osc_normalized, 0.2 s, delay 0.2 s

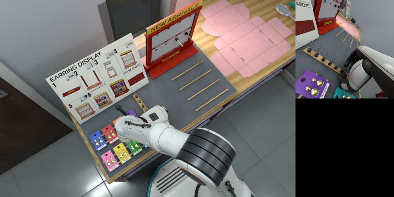R 481 5 30, 0 -6 -100, 0 -100 6, 11, tips 24 43 155, 25 89 157, 9 61 105, -14 58 94, -30 55 84. Base. Camera 259 200 1096, 30 -20 -93, -56 -83 0

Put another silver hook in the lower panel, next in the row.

[0.001, -0.001, -0.010, 0.000, 0.000, 0.000, 0.96, -0.002, 0.015, 0.000, 0.001, -0.013, 0.001, 0.000, 0.000, 0.000, 0.000, 0.000, 0.000, 0.000, 0.000, 0.000, 0.000, 0.000, 0.000]
